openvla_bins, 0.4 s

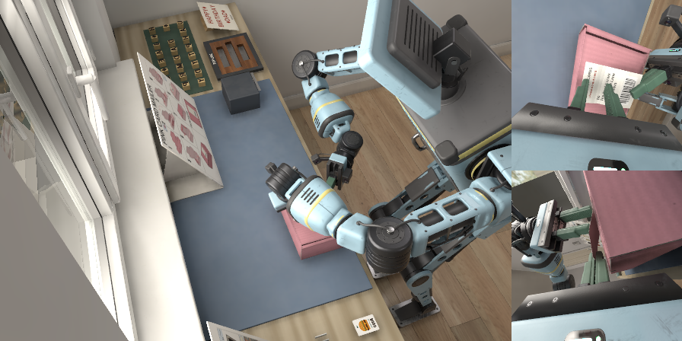R 199 76 1503, -45 74 -50, 10 60 79, 0. L 119 100 1485, 23 35 91, 90 -42 -7, 29. Base. Camera 1326, -4 -62 -79

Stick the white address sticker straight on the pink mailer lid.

129 126 124 127 128 129 33 128 128 128 128 128 128 69 128 128 128
